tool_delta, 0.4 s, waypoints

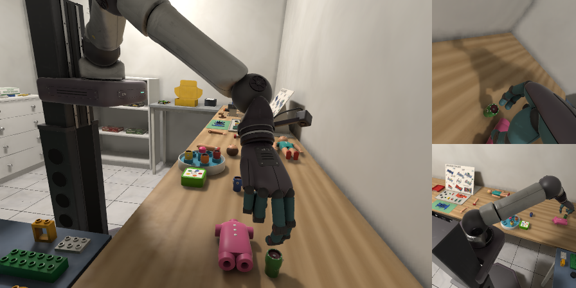R 104 236 322, 0 100 1, 17 1 -99, 44, tips 15 17 124, 24 76 126, 7 77 126, -10 41 66, -21 39 59. Base. Camera 1116, 2 29 96, 100 -6 0

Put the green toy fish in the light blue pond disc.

R507526512499500503501t500500500i500501500m500500500r500500499l500500500
